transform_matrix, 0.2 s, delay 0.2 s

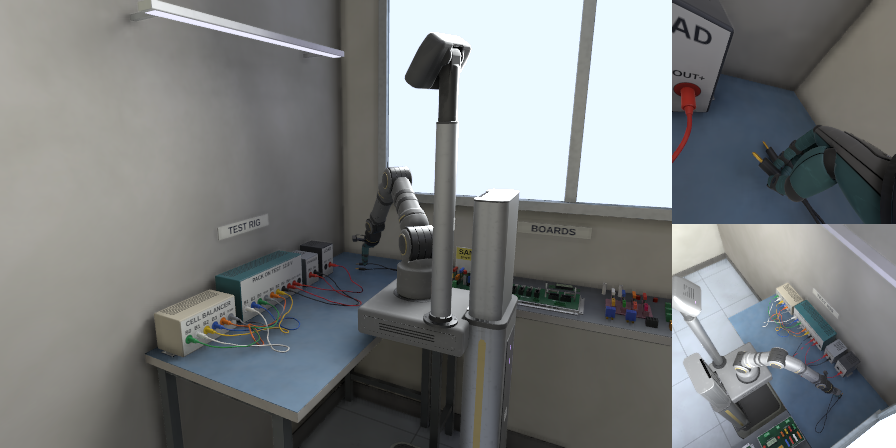R 441 -387 51, 8 8 -99, 54 -84 -3, 6, tips 13 29 104, 17 48 105, 3 46 105. Base. Camera -371 1205 625, 50 -84 -22, -86 -51 -2
matrix: 0.839 0.539 0.079 0.441 0.533 -0.842 0.081 -0.387 0.111 -0.026 -0.994 0.051; gripper: 0.006; thumb: 0.013 0.029 0.104; index: 0.017 0.048 0.105; middle: 0.003 0.046 0.105
base: 0.000 0.000 0.000

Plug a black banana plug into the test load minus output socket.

matrix: 0.957 0.264 0.118 0.461 0.256 -0.964 0.074 -0.328 0.134 -0.041 -0.990 0.093; gripper: 0.000; thumb: 0.015 0.049 0.096; index: 0.016 0.034 0.099; middle: 0.004 0.039 0.102
